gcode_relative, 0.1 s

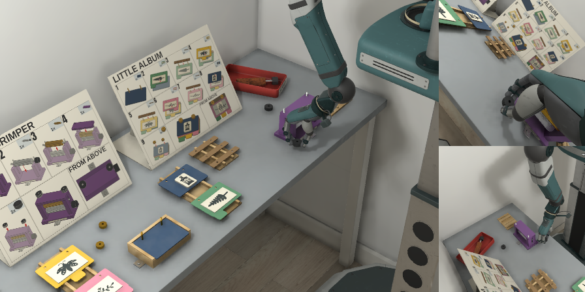R 356 100 44, 0 0 -100, 96 27 0, 20, tips 16 29 124, 24 64 126, 6 64 125. Base. Camera -638 1428 1280, 56 -56 -61, -72 -70 -1

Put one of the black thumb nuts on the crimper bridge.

G91 G1 X7.5 Y-3.1 Z19.0 A0.3 B-1.8 C-1.0 S5.5
